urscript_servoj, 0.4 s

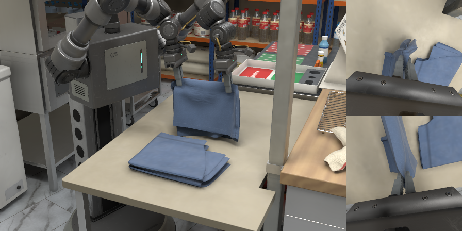R joints 141 -6 -102 112 -54 30 14, 370 68 1031, 16 7 -98, 36 -93 0, 7. L joints 133 11 -122 94 -67 33 10, 555 139 1030, 13 5 -99, 36 -93 0, 7. Torso joints 617. Base. Camera 1573 -1138 1628, -66 64 -40, 70 71 -1
servoj([2.4617, -0.1131, -1.7744, 1.9484, -0.9447, 0.5229, 0.2508]) # right
rq_move(239) # right
servoj([2.3276, 0.1961, -2.1245, 1.6427, -1.1760, 0.5684, 0.1723]) # left
rq_move(239) # left
set_torso([0.617])
set_base([0.000, 0.000, 0.0000])

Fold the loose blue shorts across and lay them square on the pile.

servoj([2.4092, -0.0218, -1.8331, 2.0596, -0.9376, 0.4329, 0.2219]) # right
rq_move(244) # right
servoj([2.2655, 0.0839, -2.1375, 1.5405, -1.1360, 0.5621, 0.2054]) # left
rq_move(244) # left
set_torso([0.618])
set_base([0.000, 0.000, 0.0004])
